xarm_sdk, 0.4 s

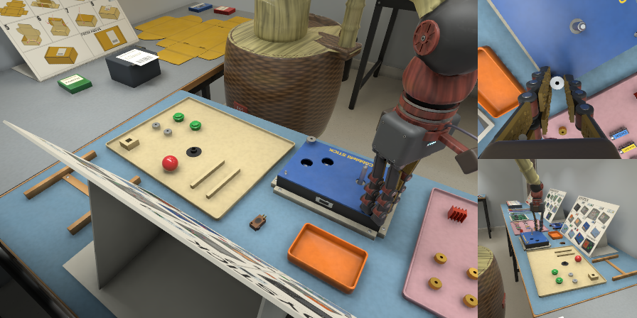R 374 524 62, 1 1 -100, -95 31 0, 17. Camera 764 599 457, -51 -55 -66, -72 69 -1
arm.set_servo_cartesian([373.9, 523.9, 62.3, -179.8, 0.4, -108.0])
arm.set_gripper_position(111)

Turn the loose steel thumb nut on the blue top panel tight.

arm.set_servo_cartesian([373.4, 524.6, 62.4, -179.8, 0.4, -109.0])
arm.set_gripper_position(206)
